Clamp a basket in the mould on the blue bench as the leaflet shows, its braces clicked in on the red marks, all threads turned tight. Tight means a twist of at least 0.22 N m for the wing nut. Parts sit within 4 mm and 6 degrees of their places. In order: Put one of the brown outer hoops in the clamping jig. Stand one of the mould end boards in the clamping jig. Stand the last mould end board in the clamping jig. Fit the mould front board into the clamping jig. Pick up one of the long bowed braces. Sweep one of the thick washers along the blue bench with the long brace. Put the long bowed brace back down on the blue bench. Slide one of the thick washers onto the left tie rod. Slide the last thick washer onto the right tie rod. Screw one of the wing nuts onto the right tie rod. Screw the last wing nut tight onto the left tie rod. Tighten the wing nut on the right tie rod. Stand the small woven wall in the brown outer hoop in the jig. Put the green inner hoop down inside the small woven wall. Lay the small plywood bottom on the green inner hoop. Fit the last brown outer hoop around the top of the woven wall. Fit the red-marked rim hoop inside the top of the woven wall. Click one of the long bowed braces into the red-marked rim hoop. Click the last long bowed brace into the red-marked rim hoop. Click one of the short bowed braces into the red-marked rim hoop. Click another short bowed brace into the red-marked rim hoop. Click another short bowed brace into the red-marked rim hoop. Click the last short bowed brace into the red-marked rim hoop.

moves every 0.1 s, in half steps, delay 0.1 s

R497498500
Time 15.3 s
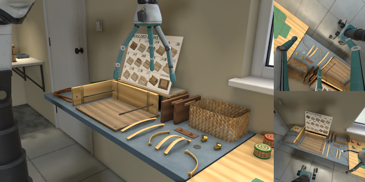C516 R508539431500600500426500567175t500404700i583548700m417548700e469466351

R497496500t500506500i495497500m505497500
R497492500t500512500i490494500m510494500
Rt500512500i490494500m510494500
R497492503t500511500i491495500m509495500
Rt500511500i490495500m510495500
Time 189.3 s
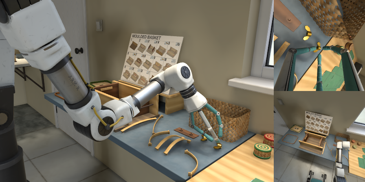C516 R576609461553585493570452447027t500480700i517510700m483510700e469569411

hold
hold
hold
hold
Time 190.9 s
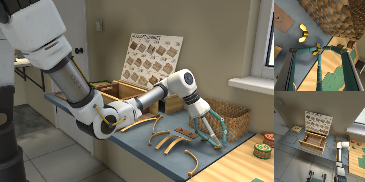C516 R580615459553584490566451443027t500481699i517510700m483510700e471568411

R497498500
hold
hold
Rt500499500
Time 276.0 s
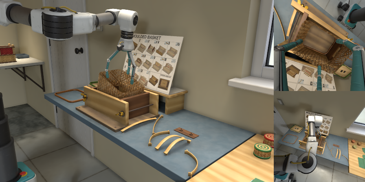C516 R481570550486598515435479573131t500427700i562536700m438536700e429502471

R497548500
R497532500
R497516500
hold
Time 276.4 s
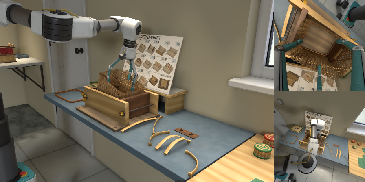C516 R482578550483597519436475573134t500427700i564537699m436537699e428504471

hold
hold
Rt500497499i502501500m498501500
Rt500491499i507504500m493504500
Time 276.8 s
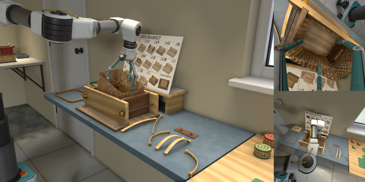C516 R482579550483597519436475573134t500426700i564537699m436537699e428504471

Rt500491500i508505500m492504500
Rm493504500
Ri507503499m493503499
Ri508503499m492503499
Ri509503499m492503498
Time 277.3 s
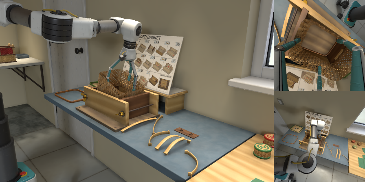C516 R482579550483597519436475573147t500417700i567540701m433540701e428504471

Ri510504498m491503498
Ri510504498m490504498
Ri511504497m489504497
Rm488504497
R494498503i512504496m487504496
Ri513504496m486504496
R494492503497500497500i514504496m485504496
R491482502493500493500i515504496m484504496
R490470504488500487500i516504495m483504495
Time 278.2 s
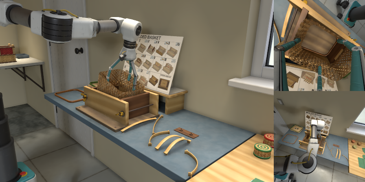C516 R482579550484597518436475573148t500417700i568541701m433541701e428504471

R487460504483500483500i517504495m483504495
R486454505480500483500m482504495
R485454508478500482500i519504494m481504494
R487462509484500485500m480504494
